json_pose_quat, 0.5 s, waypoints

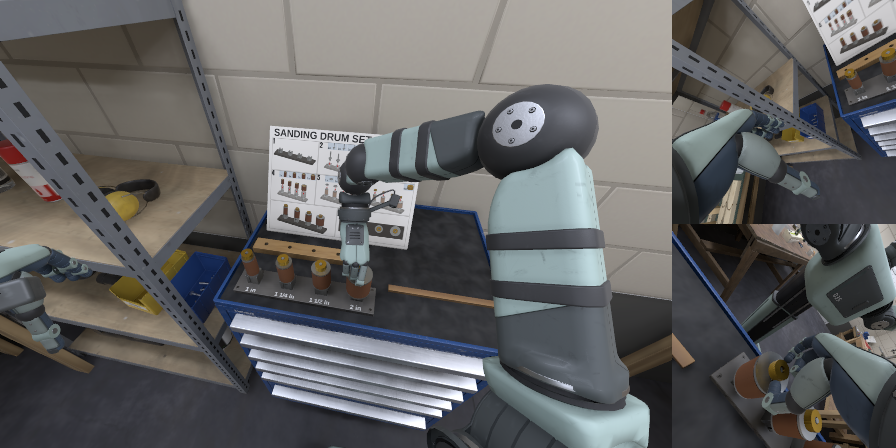R 409 -200 104, -1 0 -100, -90 43 1, 19, tips 14 18 91, 14 61 92, 5 36 63, -9 34 56. L 399 201 272, 1 -1 -100, -100 0 -1, 81, tips 13 10 103, 18 -89 104, 3 -89 105, -11 -90 102. Base. Camera 131 -30 548, 67 -29 -68, -39 -92 0
{"right": {"position": [0.409, -0.200, 0.104], "rotation": [0.002, 0.532, -0.847, -0.003], "gripper": 0.019, "thumb": [0.014, 0.018, 0.091], "index": [0.014, 0.061, 0.092], "middle": [0.005, 0.036, 0.063], "ring": [-0.009, 0.034, 0.056]}, "left": {"position": [0.399, 0.201, 0.272], "rotation": [0.000, -0.706, 0.708, -0.006], "gripper": 0.081, "thumb": [0.013, 0.010, 0.103], "index": [0.018, -0.089, 0.104], "middle": [0.003, -0.089, 0.105], "ring": [-0.011, -0.090, 0.102]}, "base": [0.000, 0.000, 0.000]}

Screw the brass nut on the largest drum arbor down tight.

{"right": {"position": [0.409, -0.203, 0.104], "rotation": [0.002, 0.535, -0.845, -0.003], "index": [0.014, 0.062, 0.092]}, "left": {"position": [0.399, 0.198, 0.272], "rotation": [0.001, -0.706, 0.708, -0.006]}}
